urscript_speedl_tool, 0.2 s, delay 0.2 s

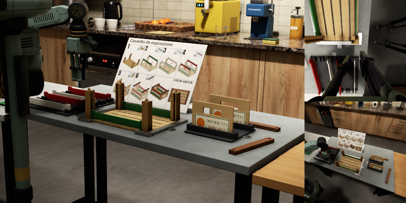R -271 362 1903, 0 100 0, -60 1 -80, 26. Base. Camera 522, 0 24 97, 100 -1 0

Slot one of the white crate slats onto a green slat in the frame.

speedl(in_tool([-0.246, -0.006, 0.006, 0.00, 0.00, 0.00]), a=5)
rq_move(200)
set_base([0.000, 0.000, 0.00])
